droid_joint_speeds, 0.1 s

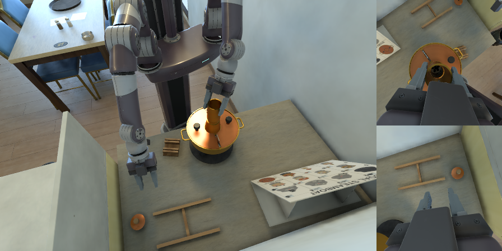R joints 31 20 63 59 31 10 -39, 521 -438 185, 47 -17 -86, -35 -94 -1, 44. L joints -29 15 25 98 42 24 -71, 436 -87 304, 20 -42 -89, -90 -44 1, 57. Torso joints 789. Base. Camera 795 -389 877, -50 26 -83, 52 85 -5

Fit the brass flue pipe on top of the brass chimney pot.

[0.00, 0.00, 0.00, 0.00, 0.00, 0.00, 0.00, 0.54, -0.01, -0.02, 0.11, 0.01, 0.14, -0.07, -0.15, 0.50, 0.000, 0.000, 0.000, 0.00]
